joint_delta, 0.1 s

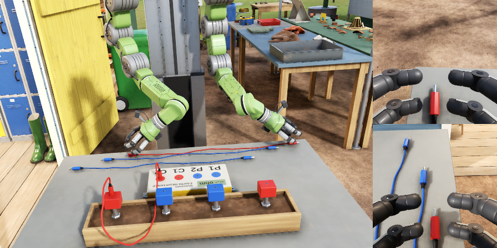R joints -35 -26 58 43 7 -135 -95, 355 -208 46, 1 -80 -60, -100 -1 0, 26, tips 18 -21 131, 18 21 131, -18 21 131, -18 -21 130. L joints 12 -26 33 74 -29 -91 -153, 351 461 45, -1 82 -58, 100 1 -1, 26, tips 18 21 131, 18 -21 130, -18 -21 131, -18 22 131. Torso joints 799. Base. Camera 1466 13 651, -90 1 -43, 4 100 -6

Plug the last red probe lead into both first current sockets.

R501501498499498503498499t500500500i500500500m500500500r500499501 L500500500500500499500499t500499500i500501500m500500500r500500500 B500500500
